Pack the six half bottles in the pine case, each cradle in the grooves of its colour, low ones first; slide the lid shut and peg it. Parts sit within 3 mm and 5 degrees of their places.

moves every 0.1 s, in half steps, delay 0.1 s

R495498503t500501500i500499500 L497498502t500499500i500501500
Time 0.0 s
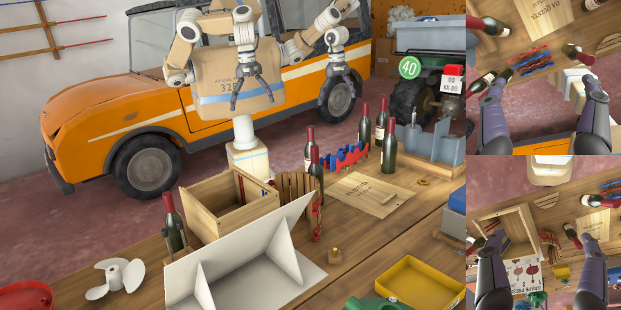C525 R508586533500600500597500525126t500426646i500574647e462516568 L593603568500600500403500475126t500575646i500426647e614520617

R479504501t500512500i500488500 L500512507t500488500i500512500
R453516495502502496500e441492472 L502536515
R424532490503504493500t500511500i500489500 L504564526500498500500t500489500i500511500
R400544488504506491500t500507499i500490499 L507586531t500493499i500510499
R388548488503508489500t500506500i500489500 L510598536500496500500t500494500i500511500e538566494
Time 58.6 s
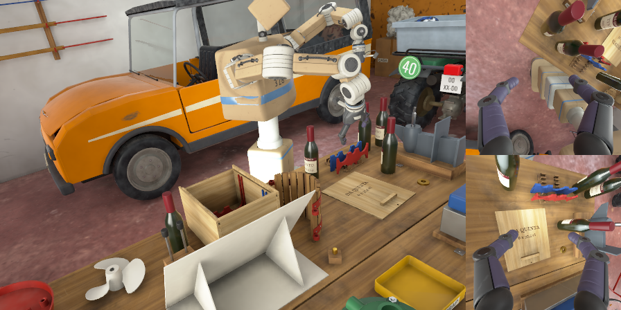C525 R597624525518584552585460535086t500449646i500551647e528547497 L643612647496598479464479409086t500552646i500449647e624533711

R550530526545548501500
R542528524542548500500
R536528525541548499500
R530530526541550499500
R525532527538550498500e456578496
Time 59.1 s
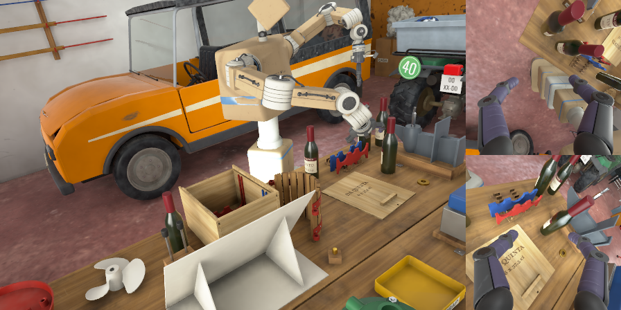C525 R611633532543560568589459479086t500449646i500551647e526569494 L643612647496598479464479409086t500552646i500449647e624533712

R522532524538552498500
R519534528540554497500
R515536528537552496500
R511542531536552497500
R510548532536554497500
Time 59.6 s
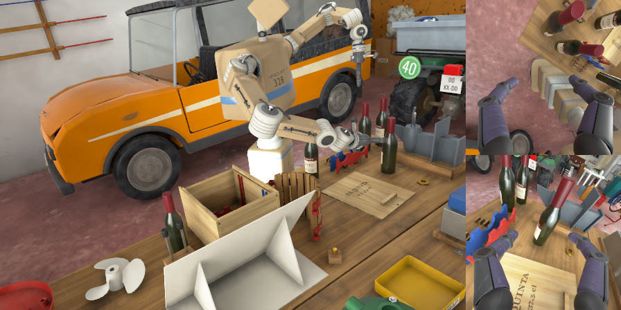C525 R618643540573537557567476429086t500449646i500551647e515590495 L643612647496598479464479409086t500552646i500449647e624533711

R511548531533552497500
R511550531529548499500e495576550
R516542527522538498500
R520530521515526498500 L498498501
R512514512
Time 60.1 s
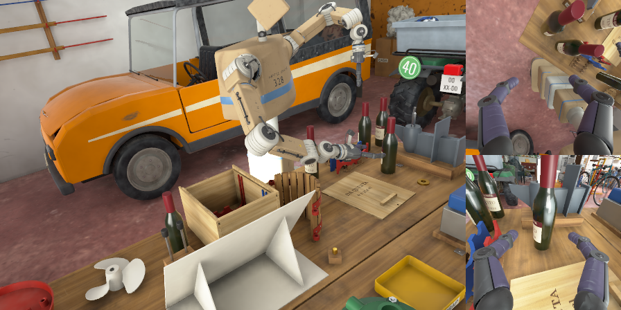C525 R622656547592525531533498406086t500449646i500551647e511611506 L643612647496598479464479409086t500552646i500449647e624533711

R500502504502504499500
R498496501500502500500
R498496501
hold
R501498502t500505500i500495500
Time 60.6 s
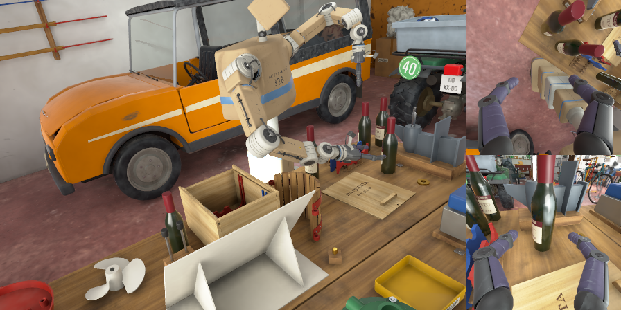C525 R623658548593524528529500404086t500449646i500551647e511614510 L643613647496598479464479409086t500552646i500449647e624533711

R516500507
R532504511i500495500
R540508513t500502500i500496500
R540508513i500498500
R538506512t500501500
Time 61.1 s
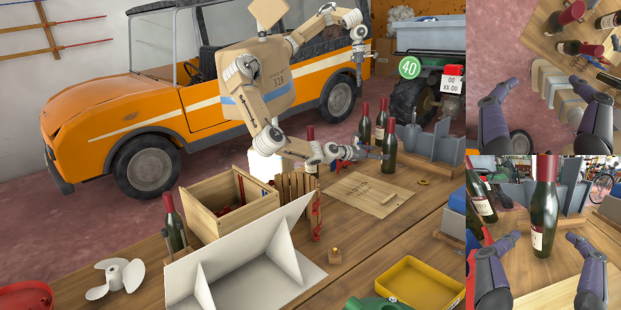C525 R631659550593524528529500404076t500453646i500545646e517616513 L643613647496598479464479409086t500552646i500449647e624533711

R534506510t500506500i500488499
R531506509t500501500i500499500
R528504509t500509499i500487499
R515500505t500498500i500505500
Ri500505500
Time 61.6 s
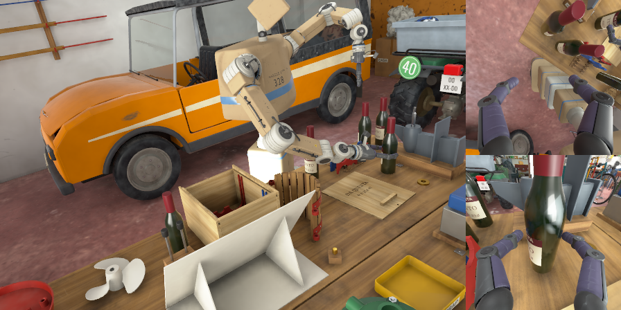C525 R640662553593524528529500404062t500459646i500537646e526617520 L643613647496598479464479409086t500552646i500449647e624533711

Ri500508501
Rt500507500i500493500
R497498499t500512500i500488500
Rt500512500
Rt500511500i500489500
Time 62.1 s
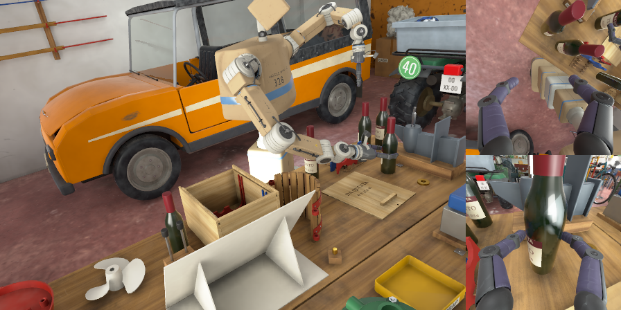C525 R640662553593524528529500404056t500464646i500536647e527617521 L643613647496598479464479409086t500552646i500449647e624533711

Rt500507498i500486497
Rt500520494i500467489
Rt500532487i500451477
Rt500533487
Rt500535486i500450476
hold
Rt500534487
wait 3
R496474498
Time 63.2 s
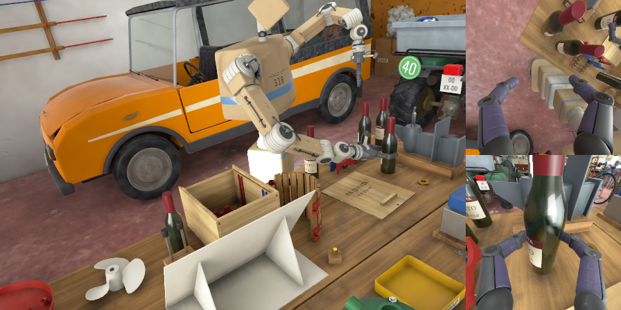C525 R640662553593524528529500404050t500467645i500534646e527618521 L643613647496598479464479409086t500552646i500449647e624533711

R492450495499498498500e493478469
R472432489487494489500e477470453
R444430480473488481500
R417430470461482474500
R401432464452476470500
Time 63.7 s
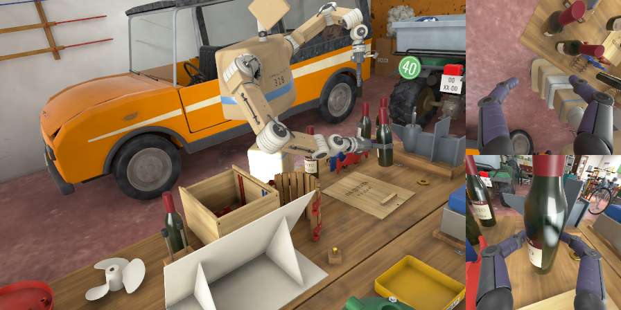C525 R632649550593521531534484407050t500467645i500534646e520612511 L643613647496598479464479409086t500552646i500449647e624533712

R394436459448474471500
R395436458447474469500
R392438460445472470500
R395442460448472471500
R394444459446472472500
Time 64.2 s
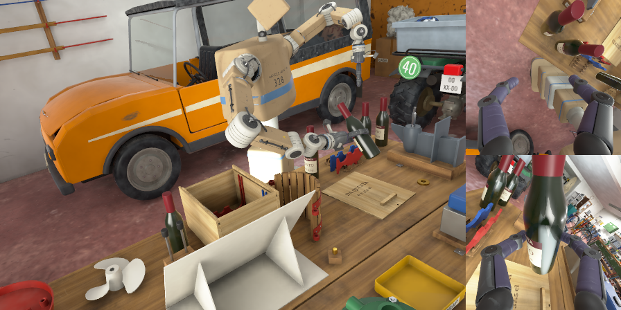C525 R603633538589515544542433438050t500467645i500534646e496595495 L643613647496598479464479409086t500552646i500449647e624533711

R394446459444470473500
R395450458444470473500
R395454458444470473500
R398456458445470475500
R400458462447470474500
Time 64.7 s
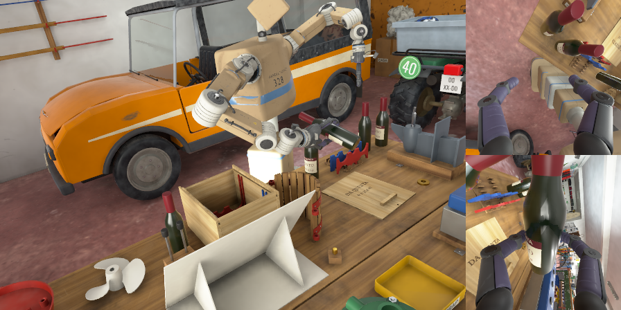C525 R575621527579520558531405491050t500466645i500533646e473573493 L643612647496598479464479409086t500552646i500449647e624533711

R402462461447470474500
R404468460445470475500e446450530
R408472464445470475500
R411474465444468473500
R414478465445468475500
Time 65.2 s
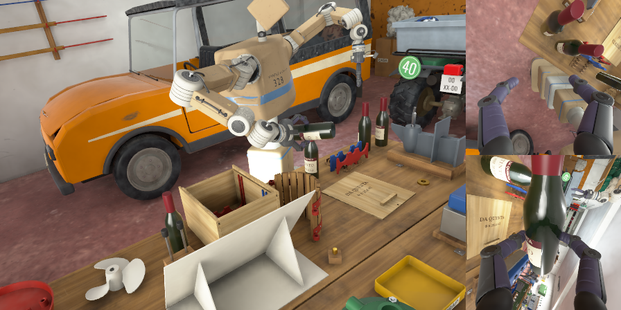C525 R549613516569534564503410544050t500466645i500533646e457557500 L643612647496598479464479409086t500552646i500449647e624533711

R418482468447468474500
R423486472449466473500
R424490474449466473500
R429492475451466473500
R433494477451464473500
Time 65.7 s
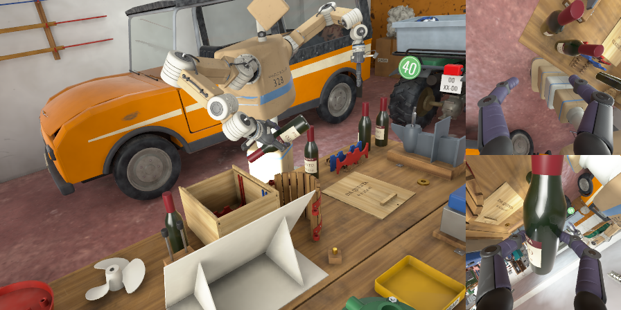C525 R527611508560549563465445576050t500466645i500533646e453543507 L643612647496598479464479409086t500552646i500449647e624533711

R434498479450464471500
R437500480452462470500
R440504482455462471500
R445506486455460471500
R446508488456460473500
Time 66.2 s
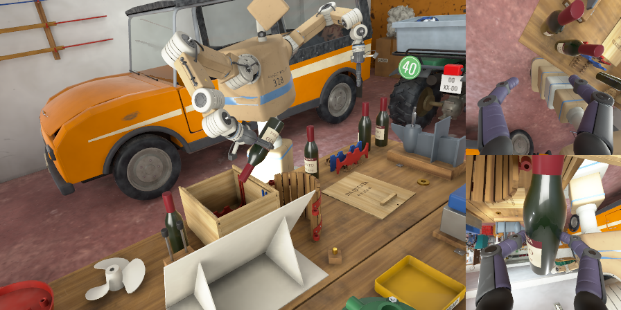C525 R511613501554560559430494571050t500467645i500533646e457531510 L643612647496598479464479409086t500552646i500449647e624533711

R447508490457458472500
R452510489459456471500
R452514489459456471500
R454516493462454471500
R456514496463454473500
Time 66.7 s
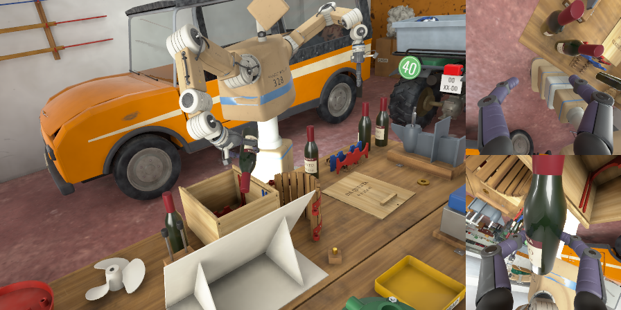C525 R497618497549569554413538531050t500467645i500534646e462526510 L643612647496598479464479409086t500552646i500449647e624533711

R457516495464452475500
R460518496466452474500
R461522498469452476500
R464522498472452480500
R472520500479462485500
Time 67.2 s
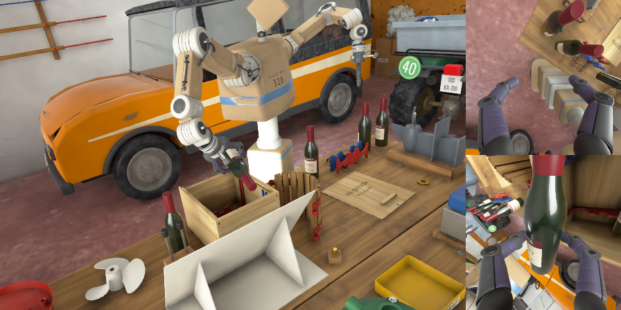C525 R486625496542574552423560476050t500467645i500534646e467527506 L643612647496598479464479409086t500552646i500449647e624533711

R482518501485474490500
R490508503492486495500
hold
R499494503
hold
